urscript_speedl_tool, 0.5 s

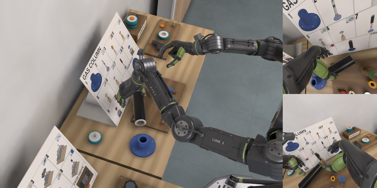R 150 1220 1155, -68 62 -40, -50 0 86, 47, tips 15 16 124, 24 77 125, 6 78 125, -10 40 66, -21 39 59. L 20 1307 1020, 31 95 8, 95 -31 4, 74, tips 15 -2 124, 21 -91 125, 4 -91 125, -12 -91 122, -28 -93 108. Base. Camera 1427, 3 78 62, 100 -4 0

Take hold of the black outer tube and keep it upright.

speedl(in_tool([0.000, 0.000, 0.000, 0.00, 0.00, 0.00]), a=5) # right
rq_move(131) # right
set_thumb([0.000, 0.000, 0.000]) # right
set_index([0.000, 0.000, 0.000]) # right
set_middle([0.000, 0.000, 0.000]) # right
set_ring([0.000, 0.000, 0.000]) # right
set_little([0.000, 0.000, 0.000]) # right
speedl(in_tool([0.024, 0.001, 0.066, -0.06, -0.15, -0.01]), a=5) # left
rq_move(60) # left
set_thumb([0.000, 0.000, 0.000]) # left
set_index([0.000, 0.000, 0.000]) # left
set_middle([0.000, 0.000, 0.000]) # left
set_ring([0.000, 0.000, 0.000]) # left
set_little([0.000, 0.000, 0.000]) # left
set_base([0.000, 0.000, 0.000])
